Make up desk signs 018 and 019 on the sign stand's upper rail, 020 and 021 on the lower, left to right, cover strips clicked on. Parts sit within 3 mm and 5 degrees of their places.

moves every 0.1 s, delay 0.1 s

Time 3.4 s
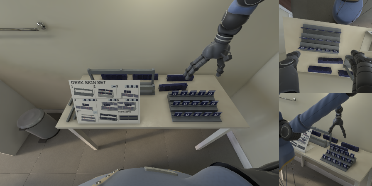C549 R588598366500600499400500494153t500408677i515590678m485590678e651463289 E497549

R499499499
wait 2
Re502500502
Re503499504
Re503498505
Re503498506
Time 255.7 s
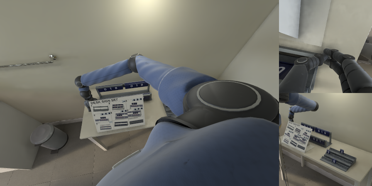C552 R396732375500600500405500468000t500496674i515503676m485502675e497609390 E459552

R469501493t500519488i500484491m500486493
R469501493t500514491i500489494m500491495
R470501493t500508495i500493497m500495498
R475500494t500503498i500498499m500500501
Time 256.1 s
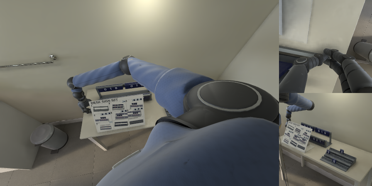C552 R383732373500600500405500468000t500495674i515503676m485502675e485609385 E459552

R480500495t500514492i500489494m500492496
R489501497t500526484i500480488m500482490
R496501498t500527482i500479487m500481489
Rt500527483i500479488
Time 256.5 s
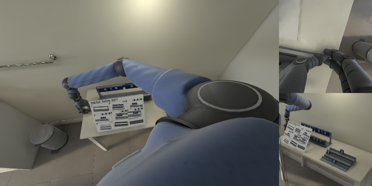C552 R377733372500600500405500468000t500495673i515502676m485501675e478609381 E459552

Rt500526484m500481490
R499498498
R500491498
R500484498500498500500
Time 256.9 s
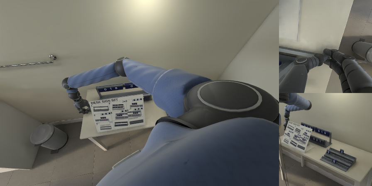C552 R377732372500600500405500468000t500496673i515502676m485502675e478609381 E459552

R502482500500494500500t500516491i500488493m500489494
R505485500499489500500t500495500i500507500m500507500
R507490502499483500500t500480503i500520503m500520503
R507493503500478500500t500478503i500520503m500521503e501486507
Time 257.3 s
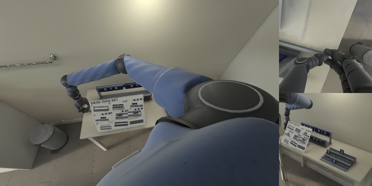C552 R378726372499600500410499456000t500495673i515505675m485504675e480605384 E459552

R508495502500473499500e500486506
R508496503500470499500t500493501e501489505
R509498503500468500500i500502500m500502500e502490505
R509500503500467500500e502489505
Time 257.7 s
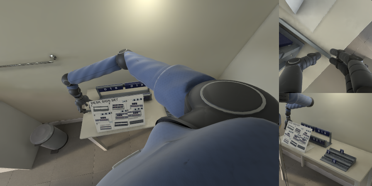C552 R382724374500600499435500424026t500475676i515523679m485524678e481599387 E459552

R509500503500468500500e503489505
R509501503500468500500e502490504
R510502503499468500500t500501501m500499500
R510503503499470500500
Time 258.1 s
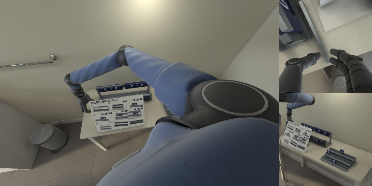C552 R386726376500600499478499402026t500475676i515523678m485524678e482594390 E459552

R511503504500475500500
R510504504500480501500t500501500
R509504504500485501500
R507503502500491500500
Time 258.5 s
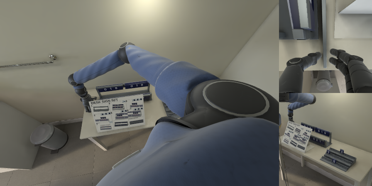C552 R390728378500600498513498401025t500476677i515523678m485523678e485591392 E459552

R503501500500496500500
hold
hold
hold
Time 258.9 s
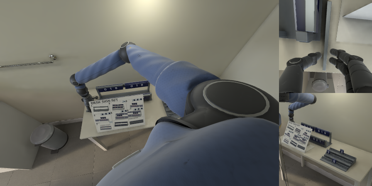C552 R391729379500600498519498402025t500476677i515523678m485523678e486591392 E459552

R503502499
R506507500
R505510500
R502511499t500505500i500495500m500496500
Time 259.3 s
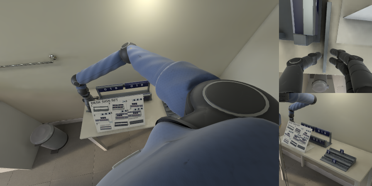C552 R393731379500600498519498402025t500476677i515523678m485523678e486592392 E459552

R500511498t500506500i500494500m500495500
R500509499m500495500
R500504499t500506500i500494500m500495500
R500501499t500506500i500494500m500495500
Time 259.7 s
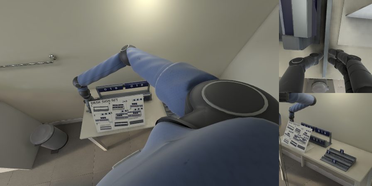C552 R393735379500600498519498402014t500482677i515518678m485518678e486595391 E459552

Ri500494500m500495500
Rt500502499i500498499m500499499
Rt500514494i500489495m500490496
Rt500526486i500479490m500481491
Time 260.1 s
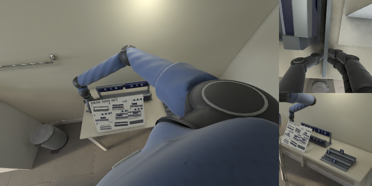C552 R393735379500600498519498402010t500483677i515516679m485516678e486595391 E459552

Rt500534480i500472486m500474487
Rm500474487
R501497498
R501489498
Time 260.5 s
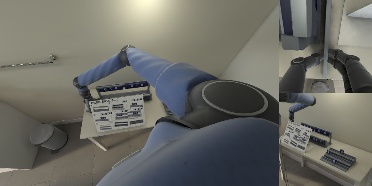C552 R393736379500600498519498402006t500486676i515515678m485515678e486595391 E459552

R502477498t500531482e502486506
R506464495
R513456491
R522453496
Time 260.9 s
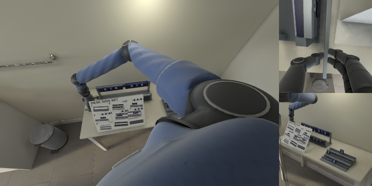C552 R395725378500600498519498402006t500486676i515515678m485515678e489589394 E459552

R527454502499500499500
R534459509
R541465514e540477516
R545471518498501499500e545479515
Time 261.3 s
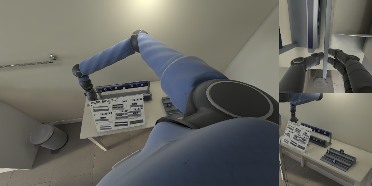C552 R407707380500600498519498402006t500486676i515515678m485515678e502579401 E459552

R547476521e548483513
R549480523e549488510
R549482523499500499500e550487508
R548484524e550486506
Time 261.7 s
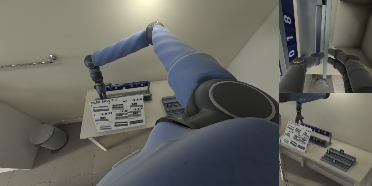C552 R427697389500600497518497402006t500486676i515515678m485515678e523571407 E459552

R548486524499501499500
R548486525499501499500
R548487525
R549488526499500500500
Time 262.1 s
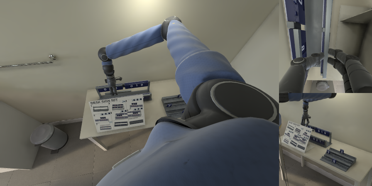C552 R448691400500600495517495402006t500486676i515515678m485515678e544565409 E459552

R549489526e545490496
R548490527499500499500
R547492528
R545497528
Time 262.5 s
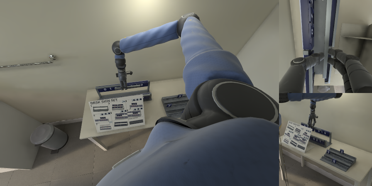C552 R468687412500600494517494402006t500486676i515515678m485515678e565561407 E459552

R541501527
R531502521e522499494
R520501514e511499497
R509500507e504499499
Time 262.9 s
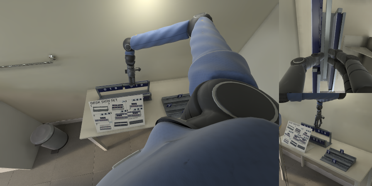C552 R484688423500600493517493402006t500486676i515515678m485515678e579560404 E459552

R503499501
hold
hold
R500499502
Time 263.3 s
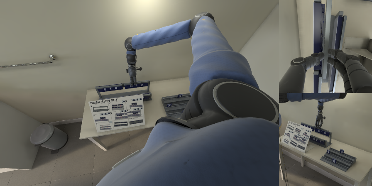C552 R486688424500600494517494402006t500486676i515515678m485515678e581559404 E459552

R500500506
R500502507
R500503505
R500503502
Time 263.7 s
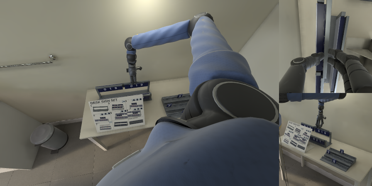C552 R486689427500600494517494402006t500486676i515515678m485515678e580560404 E459552

R501502500
R501501498
R500501498
R500502498
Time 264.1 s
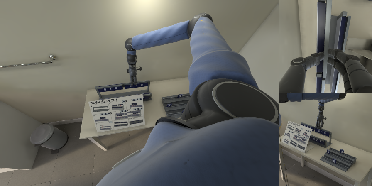C552 R486691427500600494517494402006t500486676i515515678m485515678e579560404 E459552

R500503499
R500503499
R500502498
hold
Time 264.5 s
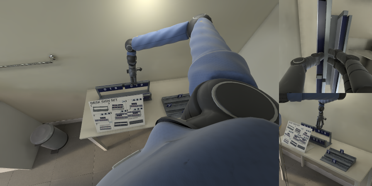C552 R486693428500600494517494402006t500486676i515515678m485515678e579561404 E459552

R500499498
hold
hold
Rt500516493i500485494m500486495
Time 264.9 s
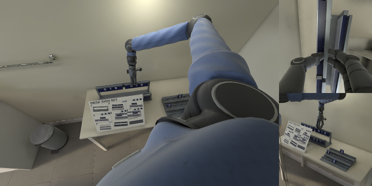C552 R486693428501600494517494402006t500486675i515515678m485515678e579561404 E459552

Rt500501500i500499500m500499500
Rt500498500i500501500m500501500
Rt500497500i500503500m500503500
Rt500497499i500503499m500503499
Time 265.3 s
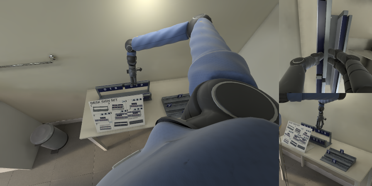C552 R486693428501600494517494402010t500484676i515516679m485517678e579561404 E459552

hold
Rt500498500i500502500
hold
R500494498t500498501
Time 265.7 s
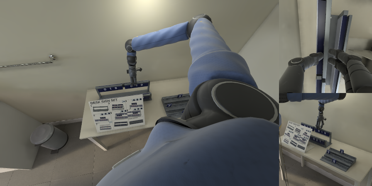C552 R486693428501600494517494402014t500482675i515519678m485519677e579561404 E459552

R500486498
R502483501i500498499
R507486504502500500500t500506498i500494498m500495499
R512492508503500500500t500500501i500499500m500499501
